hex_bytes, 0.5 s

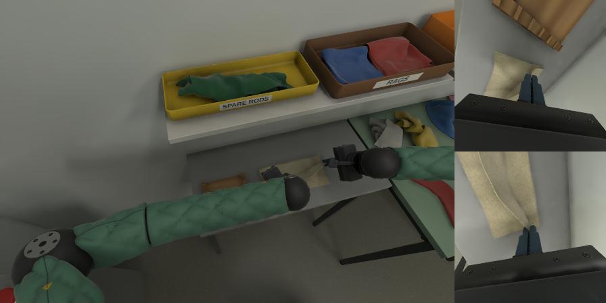R 344 688 372, -25 85 47, -22 -52 82, 2. L 131 687 301, -8 85 53, -52 -49 70, 2. Base. Camera 748, -2 85 52, 100 3 0

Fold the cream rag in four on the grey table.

8047B480E7E28017FFFF181C7B87FF7DC7FE818FFF800800800
